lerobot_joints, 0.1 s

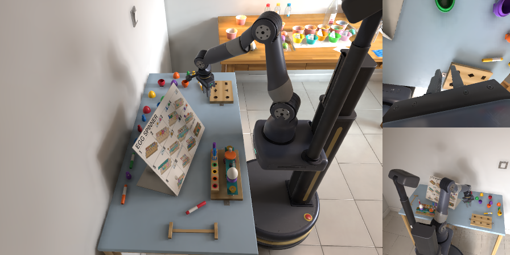R joints 25 27 94 -11 59 -54, 417 -210 111, -7 -16 -99, 57 -81 9, 25. Torso joints 417. Base. Camera 395 920 957, 7 -71 -70, -100 -6 -5
{"j1.pos": 25.2, "j2.pos": 27.0, "j3.pos": 93.9, "j4.pos": -11.4, "j5.pos": 59.4, "j6.pos": -54.1, "grip.pos": 22, "t1.pos": 416.6, "forward.pos": 0.0, "left.pos": 0.0, "turn_left.pos": 0.0}

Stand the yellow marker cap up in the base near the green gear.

{"j1.pos": 27.0, "j2.pos": 27.6, "j3.pos": 94.2, "j4.pos": -18.5, "j5.pos": 53.3, "j6.pos": -65.6, "grip.pos": 22, "t1.pos": 416.6, "forward.pos": -0.1, "left.pos": 0.2, "turn_left.pos": 0.0}
